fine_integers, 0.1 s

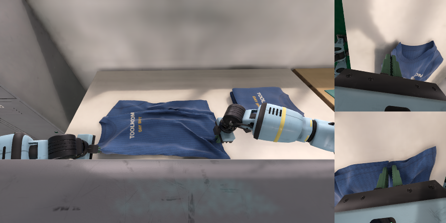R 391 -263 815, 1 0 -100, -100 -4 -1, 12. L 320 326 849, 34 0 -94, 94 1 34, 4. Base. Head 0 52. Camera 90 0 1432, 62 0 -79, 0 -100 0
39096,-26338,81463,-22650,21756,-107,1224,32011,32584,84896,20213,20474,3525,361,0,0,0,-4,9077

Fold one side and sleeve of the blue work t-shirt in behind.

39109,-26431,81162,-22662,21764,-96,831,32037,32572,84912,20215,20456,3547,0,11,9,-1,-12,9078
